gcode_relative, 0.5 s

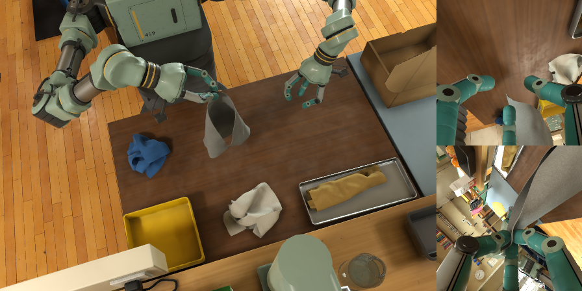R 507 82 1181, 23 81 -55, -93 2 -36, 0, tips 0 -6 145, 8 7 146, -5 6 145. L 479 347 989, 14 -40 -91, 94 34 0, 44, tips 0 30 146, 26 -15 147, -26 -15 146. Base. Camera 1003 17 1953, -42 5 -91, 27 96 -7

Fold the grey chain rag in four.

T1 G91 G1 X52.4 Y7.9 Z1.0 A-5.5 B3.7 C-9.0 S0.0
T2 G91 G1 X0.0 Y0.0 Z0.0 A0.0 B0.0 C0.0 S43.7
